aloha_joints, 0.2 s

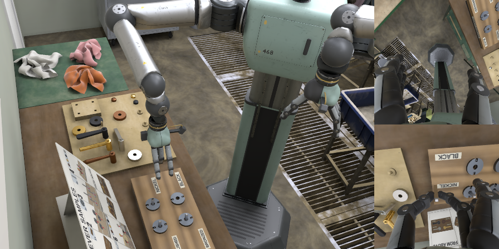R joints 86 67 -105 117 -69 -11 100, 433 -331 130, 6 4 -100, 79 61 8, 2, tips 0 -12 145, 23 79 145, 0 8 147, -23 83 143. L joints 129 33 -96 125 -84 35 -88, 395 116 428, 0 0 -100, 0 -100 0, 126, tips 0 76 145, 23 -74 147, 0 -74 147, -23 -74 147. Torso joints 877. Base. Camera 1307 -10 1160, -71 -18 -68, -31 95 6
[2.249, 0.577, -1.678, 2.182, -1.459, 0.615, -1.532, 1.00, 0.000, 0.076, 0.145, 0.023, -0.074, 0.147, 0.000, -0.074, 0.147, -0.023, -0.074, 0.147, 1.499, 1.177, -1.834, 2.049, -1.210, -0.196, 1.754, 0.02, 0.000, -0.012, 0.145, 0.023, 0.079, 0.145, 0.000, 0.008, 0.147, -0.023, 0.083, 0.143, 0.877, 0.000, 0.000, 0.000]

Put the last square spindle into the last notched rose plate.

[2.249, 0.577, -1.678, 2.183, -1.459, 0.615, -1.531, 1.00, 0.000, 0.076, 0.145, 0.023, -0.074, 0.147, 0.000, -0.074, 0.147, -0.023, -0.074, 0.147, 1.486, 1.017, -1.807, 1.969, -1.218, -0.184, 1.847, 0.00, 0.000, 0.000, 0.139, 0.023, 0.078, 0.145, 0.000, -0.011, 0.137, -0.023, 0.088, 0.140, 0.878, 0.000, 0.000, 0.000]
